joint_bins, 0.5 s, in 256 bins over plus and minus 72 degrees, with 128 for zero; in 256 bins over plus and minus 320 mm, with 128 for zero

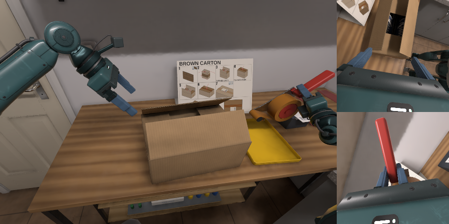R joints 42 88 -74 84 -75 -45 40, 520 -637 249, 95 -25 20, -1 -65 -76, 22. L joints 80 24 -59 84 97 -85 -32, 511 9 300, 0 -58 -82, -100 0 0, 110. Torso joints 481. Base. Head -12 38. Camera 114 -19 551, 77 -16 -62, -21 -98 0

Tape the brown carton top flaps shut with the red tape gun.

125 123 126 128 131 123 128 0 126 100 120 109 115 140 133 254 128 128 128 128 128 128
